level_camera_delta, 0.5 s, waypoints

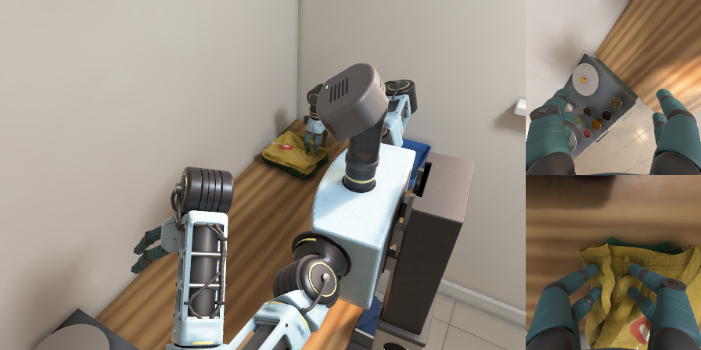R 168 923 1295, -1 100 -1, -51 -2 -86, 39, tips 18 -28 131, 19 28 131, -19 28 131, -19 -24 132. L -184 586 477, -39 91 16, 92 37 16, 112, tips 19 66 131, 19 -66 131, -19 -66 131, -19 67 131. Base. Camera 987, -3 63 77, 100 4 0

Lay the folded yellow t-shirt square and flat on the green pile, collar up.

R499501499500500500461t500521494i500470491m500470490r500529490 L500500500500500500500t500500500i500500500m500501500r500500500 B500500500
